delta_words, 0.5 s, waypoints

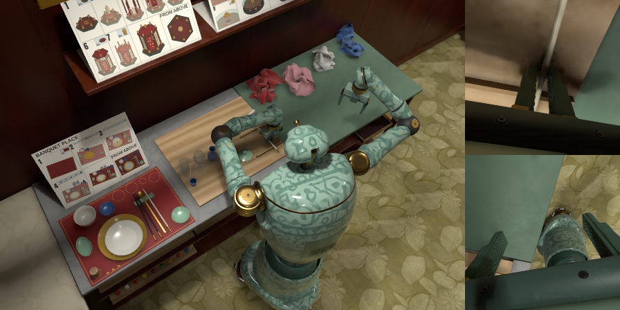R 605 1394 1168, 0 100 1, 89 1 -47, 99. L 239 1593 1103, 0 100 0, 83 0 56, 16. Base. Camera 1627, 3 84 54, 100 -3 0

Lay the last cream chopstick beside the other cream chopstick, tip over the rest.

R right 0 L left 7 up 19 near 5 tipaway 0 close 16 B500500500
